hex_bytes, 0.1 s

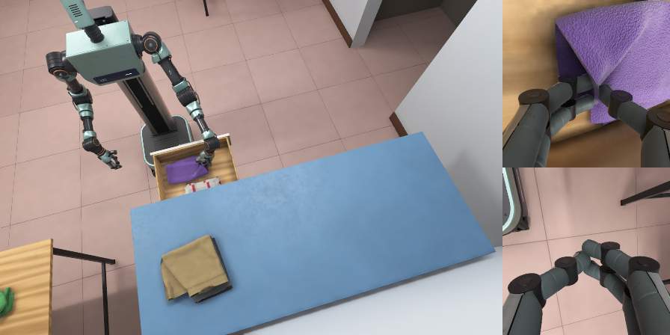R -931 1633 746, 29 94 -18, 20 -24 -95, 0, tips 0 -5 144, 12 4 147, -12 3 147. L -362 1598 739, -39 92 -9, -90 -40 -20, 0, tips 0 19 144, 12 1 145, -12 1 144. Base. Camera 2301, -3 91 40, 100 4 0

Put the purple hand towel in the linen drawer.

800800800800800800FFF8008008008008008008008008007F47FC8107F87FB7FCFFF800800800800800800800800800800800800
